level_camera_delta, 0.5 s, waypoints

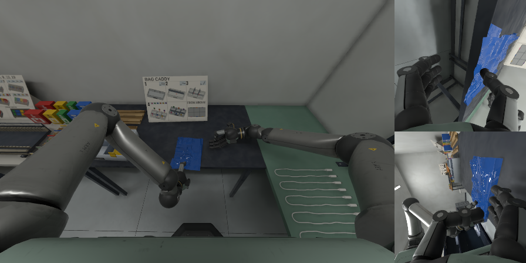R 70 564 448, -98 21 1, 21 98 0, 21, tips 0 27 111, 23 66 147, 0 65 146, -23 66 147. L -71 692 304, 14 69 71, 1 -71 70, 77, tips 0 50 145, 23 -46 147, 0 -45 147, -23 -45 147. Base. Head 0 49. Camera 1431, 0 75 66, 100 0 0

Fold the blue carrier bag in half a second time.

R479505501t500500500i500500500m500500500r500500500 L502490507498500500491t500497500i500506500m500506500r500506500 B500500500
